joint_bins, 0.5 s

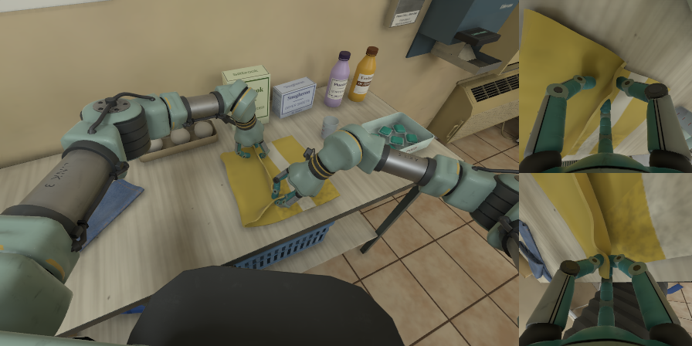R joints 66 33 -80 105 -117 72 -8, 460 -15 918, -2 54 -84, -60 -68 -42, 0, tips 0 -9 147, 6 5 147, -4 5 147. L joints 81 15 -97 61 -120 75 27, 658 71 893, 22 -12 -97, 97 -1 22, 34, tips 0 25 147, 22 -12 147, -22 -13 147. Torso joints 421. Base. Head 5 50. Camera 104 6 1451, 64 6 -77, 9 -100 0

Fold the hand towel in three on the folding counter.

128 128 128 128 128 128 128 80 128 128 128 128 128 128 128 128 128 130 119 123 113 130 136 119 26 128 122 128 123 131 128 133 131 128 128 128 128 128 128 128
